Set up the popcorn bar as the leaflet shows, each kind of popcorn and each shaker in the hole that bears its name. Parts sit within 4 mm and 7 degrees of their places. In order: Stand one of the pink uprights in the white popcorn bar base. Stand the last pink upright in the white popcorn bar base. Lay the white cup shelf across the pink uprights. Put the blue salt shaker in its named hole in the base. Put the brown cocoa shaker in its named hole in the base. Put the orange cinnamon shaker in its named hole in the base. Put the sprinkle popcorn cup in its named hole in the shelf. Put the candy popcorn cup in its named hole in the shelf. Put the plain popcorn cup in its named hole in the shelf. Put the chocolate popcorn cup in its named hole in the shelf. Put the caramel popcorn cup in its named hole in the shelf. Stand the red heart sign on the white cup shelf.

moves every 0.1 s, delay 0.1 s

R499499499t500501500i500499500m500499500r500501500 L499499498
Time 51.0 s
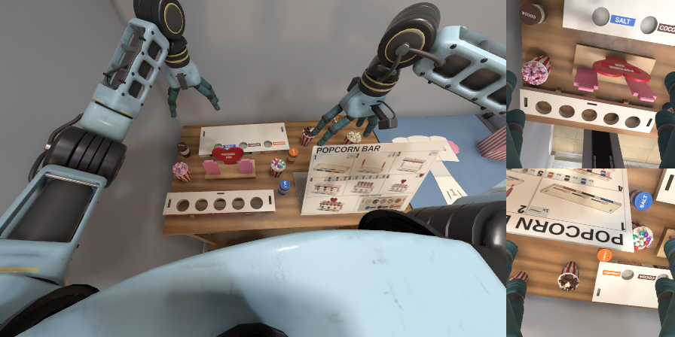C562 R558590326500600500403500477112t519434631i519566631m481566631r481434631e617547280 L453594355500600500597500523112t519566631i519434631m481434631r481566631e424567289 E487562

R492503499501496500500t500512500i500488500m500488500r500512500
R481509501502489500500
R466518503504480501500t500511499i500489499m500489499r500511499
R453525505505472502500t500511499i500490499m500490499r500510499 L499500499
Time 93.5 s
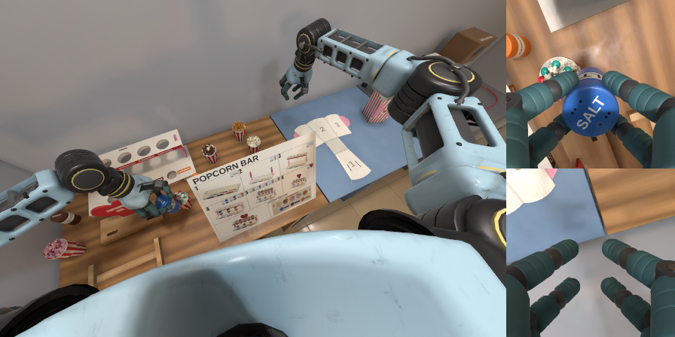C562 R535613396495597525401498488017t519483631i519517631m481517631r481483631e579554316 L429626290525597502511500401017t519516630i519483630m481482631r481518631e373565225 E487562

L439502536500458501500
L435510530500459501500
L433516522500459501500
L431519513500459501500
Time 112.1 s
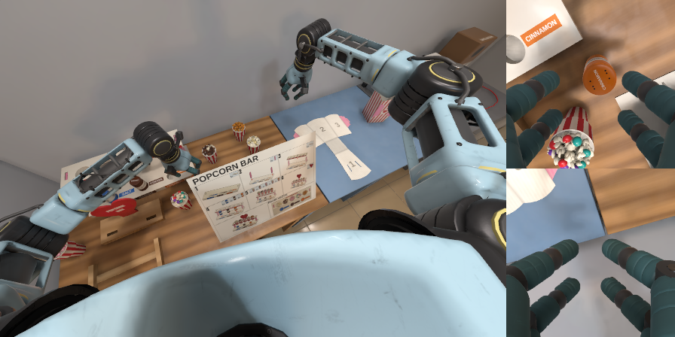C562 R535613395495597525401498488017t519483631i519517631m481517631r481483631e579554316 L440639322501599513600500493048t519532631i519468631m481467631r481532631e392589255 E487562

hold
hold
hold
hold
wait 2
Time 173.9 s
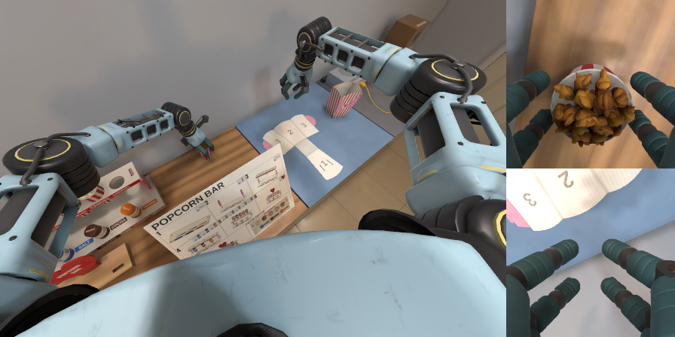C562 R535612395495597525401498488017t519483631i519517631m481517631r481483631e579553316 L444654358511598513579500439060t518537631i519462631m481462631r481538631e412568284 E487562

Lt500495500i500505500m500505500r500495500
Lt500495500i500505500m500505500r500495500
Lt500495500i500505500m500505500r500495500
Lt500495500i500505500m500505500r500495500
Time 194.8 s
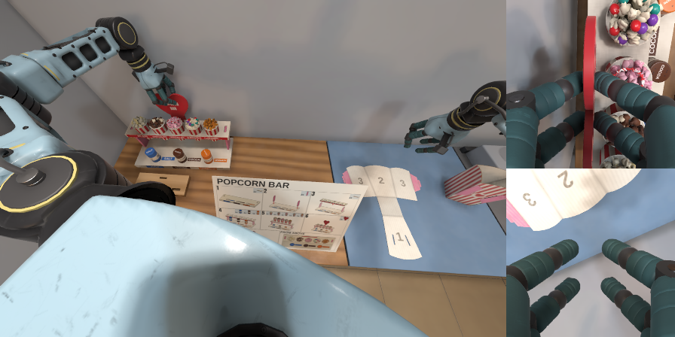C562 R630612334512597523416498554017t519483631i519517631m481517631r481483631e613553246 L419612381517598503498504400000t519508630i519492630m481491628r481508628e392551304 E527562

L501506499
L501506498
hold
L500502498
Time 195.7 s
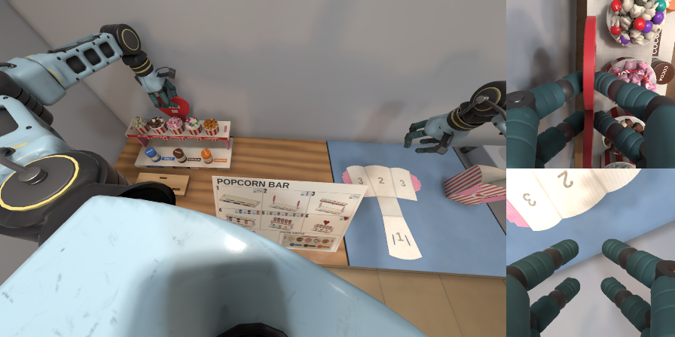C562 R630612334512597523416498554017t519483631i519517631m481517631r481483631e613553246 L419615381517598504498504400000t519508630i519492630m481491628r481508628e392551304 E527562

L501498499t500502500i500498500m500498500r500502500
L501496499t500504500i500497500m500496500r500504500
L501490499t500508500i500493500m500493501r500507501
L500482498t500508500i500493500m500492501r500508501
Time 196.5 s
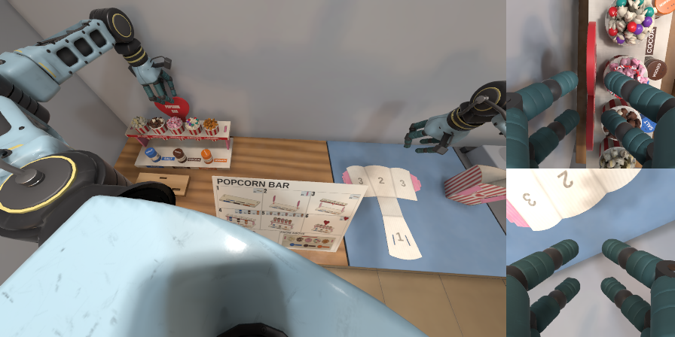C562 R630612334512597523416498554017t519483631i519517631m481517631r481483631e613553246 L420604380517598504498504400020t519518631i519482631m481483631r481517631e391550303 E527562

L512458467
L516465462
L518474463
L516481469
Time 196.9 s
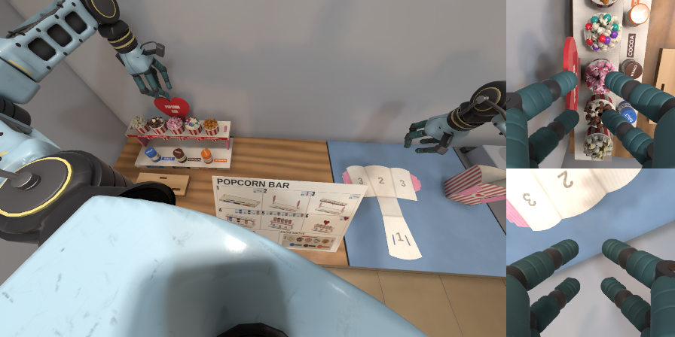C562 R630612334512597523416498554017t519483631i519517631m481517631r481483631e613553246 L423593372517598504498505400021t519518631i519482631m481482631r481518631e388549298 E527562

L512488479
hold
hold
hold
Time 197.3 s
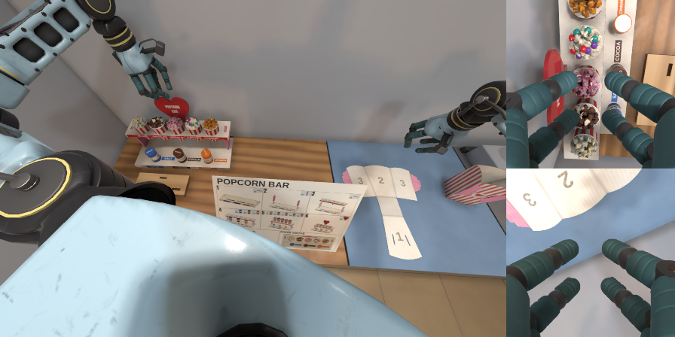C562 R630612334512597523416498554017t519483631i519517631m481517631r481483631e613553246 L427589365517598504498504400021t519518631i519482631m481482631r481518631e386549294 E527562

hold
L500499498
hold
hold
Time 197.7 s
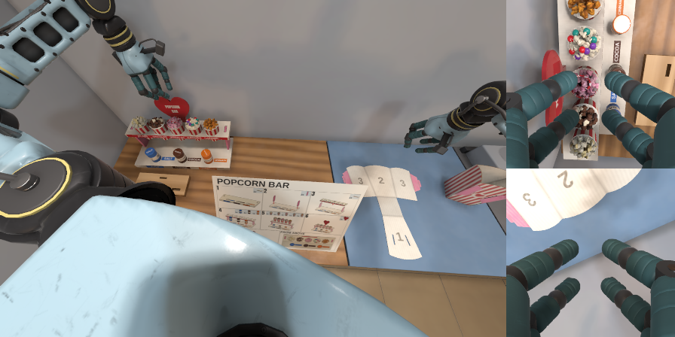C562 R630612334512597523416498554017t519483631i519517631m481517631r481483631e613553246 L427589365517598504498504400021t519518631i519482631m481482631r481518631e386549294 E527562

hold
hold
hold
hold
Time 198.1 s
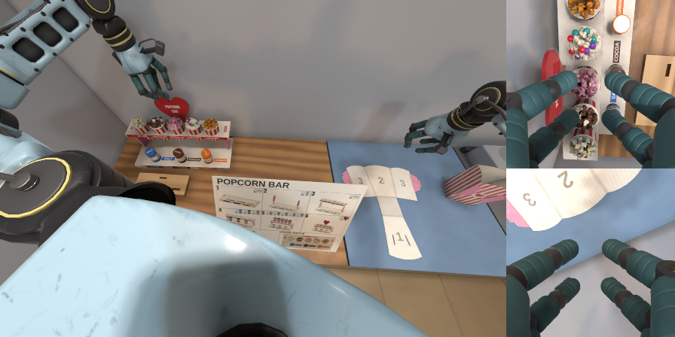C562 R630612334512597523416498554017t519483631i519517631m481517631r481483631e613553246 L427589365517598504498504400021t519518631i519482631m481482631r481518631e386549294 E527562

hold
hold
hold
hold
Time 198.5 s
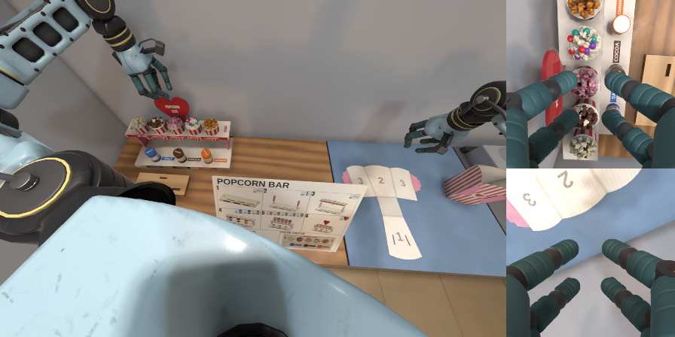C562 R630612334512597523416498554017t519483631i519517631m481517631r481483631e613553246 L427589365517598504498504400021t519518631i519482631m481482631r481518631e386549294 E527562

done
